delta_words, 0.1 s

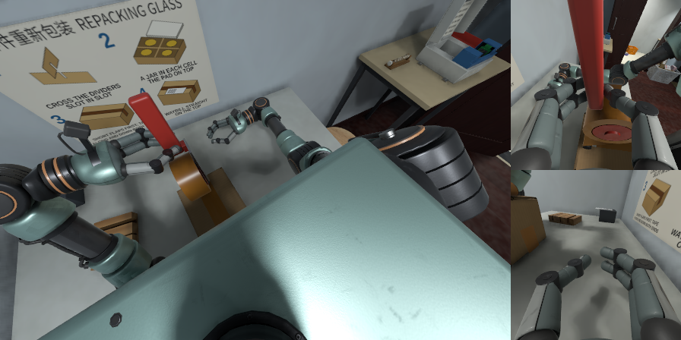R -170 560 417, -85 14 -51, -53 -15 83, 13, tips 0 -15 145, 12 14 146, -12 15 147. L -177 297 202, 80 27 54, 58 -14 -80, 16, tips 0 17 145, 12 -17 147, -12 -15 147. Base. Camera 620, 0 90 44, 100 0 0

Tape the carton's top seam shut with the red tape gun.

R right 0 tipaway 0 open 1t500500500i500500500m500500500 L left 2 down 2 away 3 tipaway 0 close 15t500477489i500523490m500515494 B500500500
